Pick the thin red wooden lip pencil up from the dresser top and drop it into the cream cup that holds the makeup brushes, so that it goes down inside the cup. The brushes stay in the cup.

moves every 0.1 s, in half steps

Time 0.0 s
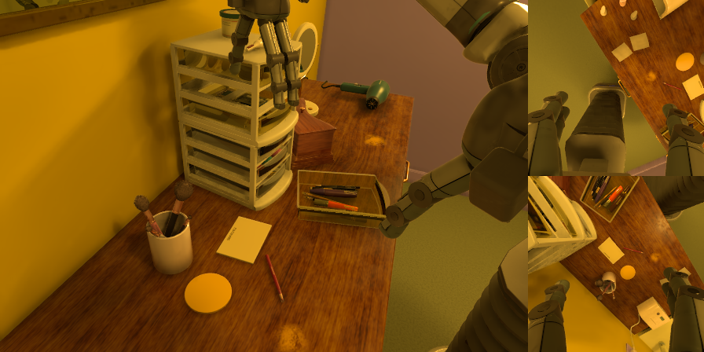C534 R500546378500600500553500415126t500425646i512574647m488574647e564502445 L539550289500600500447500585126t500575645i512426647m488426647e609505227

R504496500 L504498498
hold
hold
L504496500
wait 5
R504498498
R505506493500494500500t500506500i500494500m500494500
R511514486500490500500t500512500i500489500m500489500
R514524479500484500500t500511500i500489500m500489500
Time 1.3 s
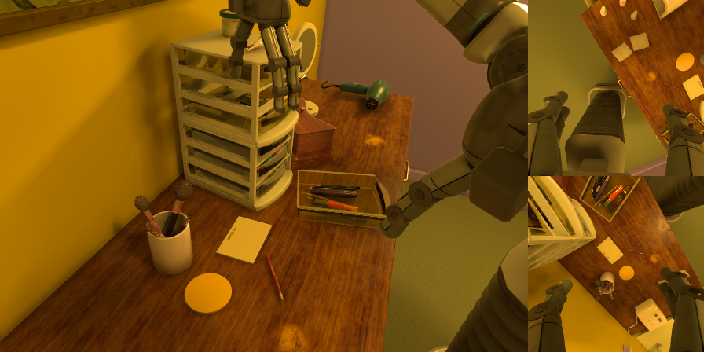C534 R500548376500600500556500417118t500432646i512567647m488567647e564503445 L539550289500600500447500585126t500575645i512426647m488426647e609505227

R515530477501482502500t500509499i500490499m500490499
R516536474499478503500t500507500i500489500m500489500
R516542474498474501500t500506500i500489500m500489500
R517546476500472500500t500506500i500488500m500488500
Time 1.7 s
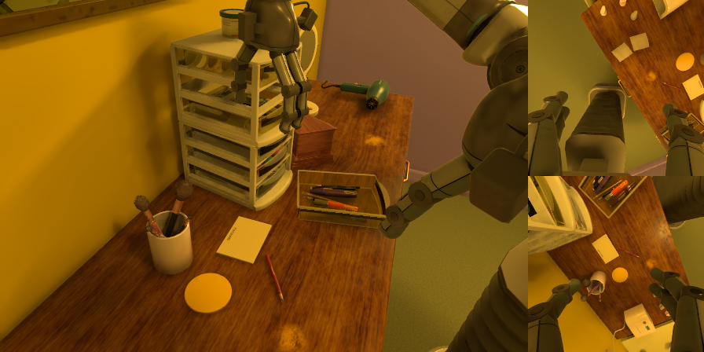C534 R503554372499600500566500425097t500441646i512555647m488555647e562505445 L539550289500600500447500585126t500575645i512426647m488426647e609505227

R517550476500472500500t500506499i500489497m500489497
R516550474500472500500t500507499i500489492m500489492
R515552477500472500500t500508500i500487486m500487486
R514552479500472500500t500509497i500488487m500488487
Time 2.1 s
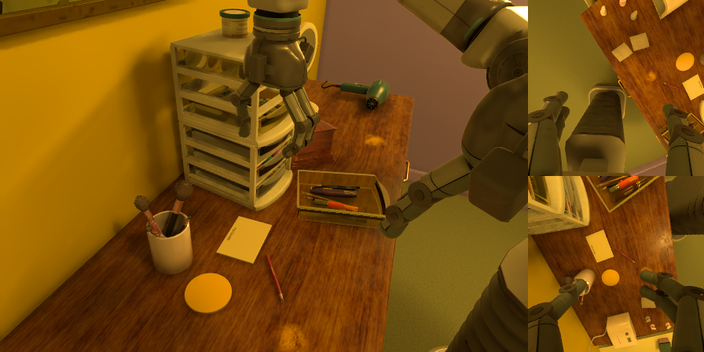C534 R505567366500600500581500441069t500451645i512537639m488537639e559507444 L539550289500600500447500585126t500575645i512426647m488426647e609505227

R514552479498472501500t500509494i500489492m500489492
R512552480498472501500t500509490i500490497m500490497
R513552482500472500500t500512487i500494499m500494499
R511554483500472500500t500511490i500495499m500495499
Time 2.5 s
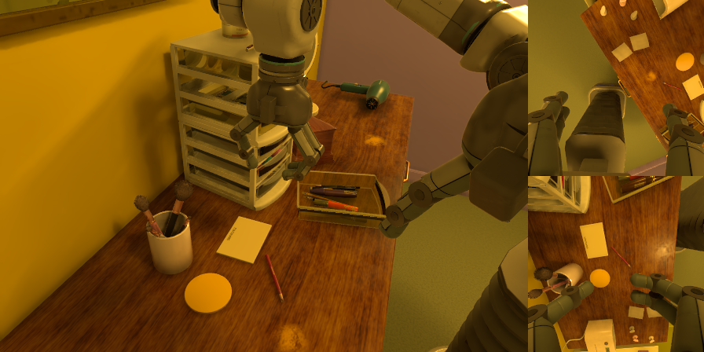C534 R507578362500600500591500459043t500464635i512525631m488525631e556510443 L539550289500600500447500585126t500575645i512426647m488426647e609505227

R511552483500472500500t500508495i500497500m500497500
R511554486498472501500t500506499
R511554486498472501500t500505500
R512556487500472500500t500505500
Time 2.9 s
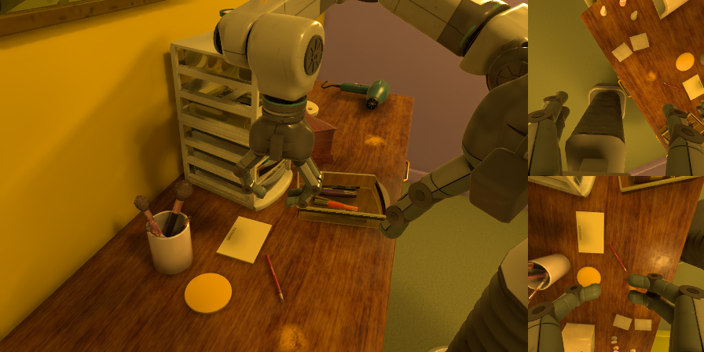C534 R509590359500600499597500478031t500474630i512522631m488522631e552511441 L539550289500600500447500585126t500575645i512426647m488426647e609505227

R510554488501472502500
R508554489501472502500
R508554489498472501500
R507556492498472501500
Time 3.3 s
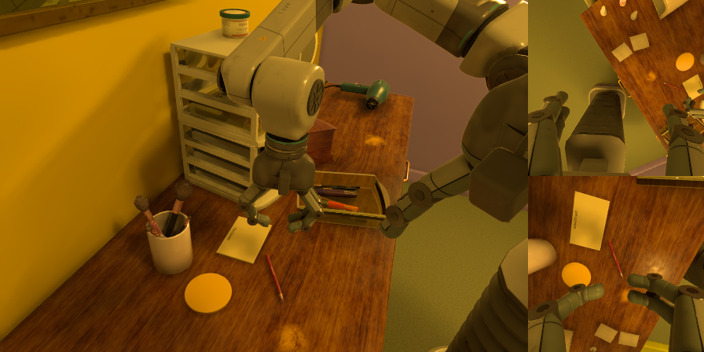C534 R510602357500600500600500498028t500477630i512522631m488522631e548511437 L539550289500600500447500585126t500575645i512426647m488426647e609505227

R505556493498472501500
R505552493500474500500
R506550495500476500500
R505544497500478500500
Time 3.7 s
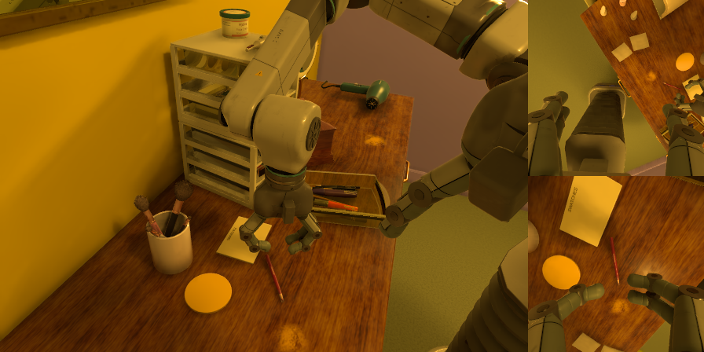C534 R511614355500600500599500517028t500477630i512522631m488522631e544512432 L539550289500600500447500585126t500575645i512426647m488426647e609505227

R504540498498482501500
R504536498
R504530500
R502516499
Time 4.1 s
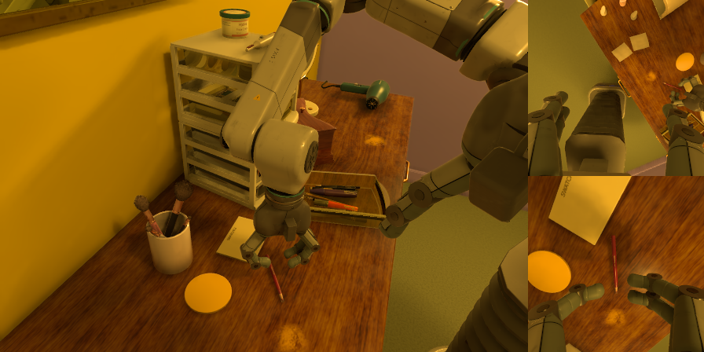C534 R511622355500600499597500525028t500477630i512522631m488522631e541514429 L539550289500600500447500585126t500575645i512426647m488426647e609505227

hold
hold
hold
hold
hold
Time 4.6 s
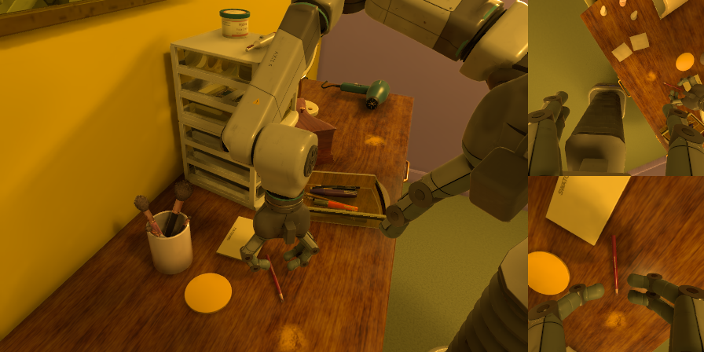C534 R511623355500600499597500525028t500477630i512522631m488522631e541514429 L539550289500600500447500585126t500575645i512426647m488426647e609505227

R505494502
R507492501
Re499502498
hold
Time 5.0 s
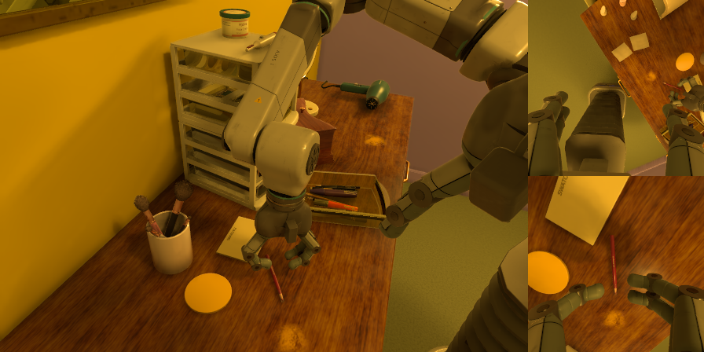C534 R512623355500600499597500525028t500477630i512522631m488522631e541514430 L539550289500600500447500585126t500575645i512426647m488426647e609505227

hold
hold
Re494484483
Re492454462
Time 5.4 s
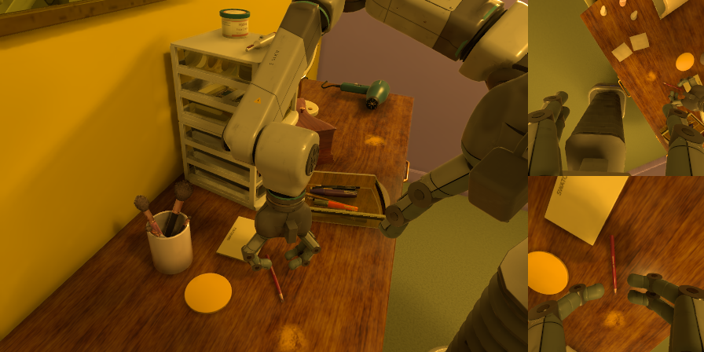C534 R512623355500600499597500525028t500477630i512522631m488522631e541513429 L539550289500600500447500585126t500575645i512426647m488426647e609505227

R502496499e491438446
Re492438441
Re496446444
Re498446438
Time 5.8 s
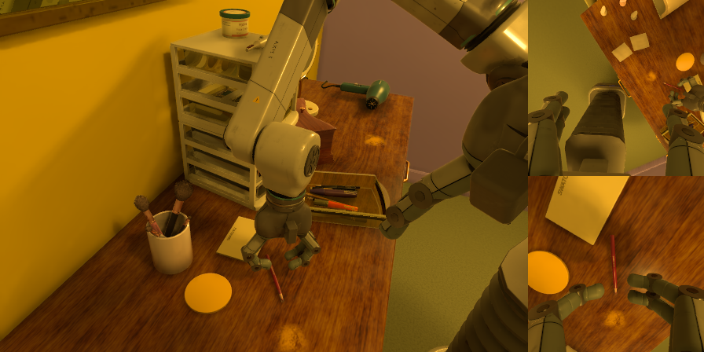C534 R512623355500600499597500525028t500477630i512522631m488522631e540500418 L539550289500600500447500585126t500575645i512426647m488426647e609505227

Re499450437
Re501454436 L503496501
Re500466444
hold
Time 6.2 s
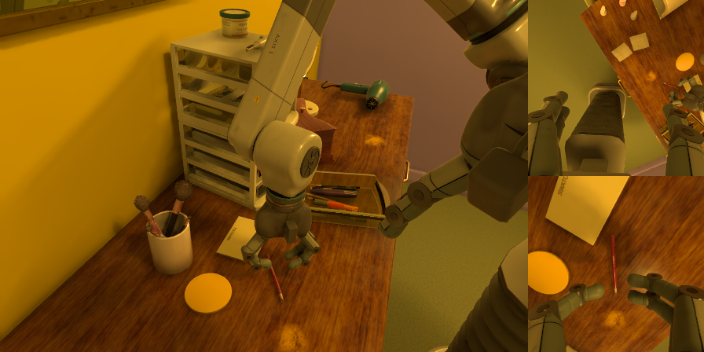C534 R511623355500600499597500525028t500477630i512522631m488522631e541490406 L539550289500600500447500585126t500575645i512426647m488426647e609505227

hold
hold
hold
hold
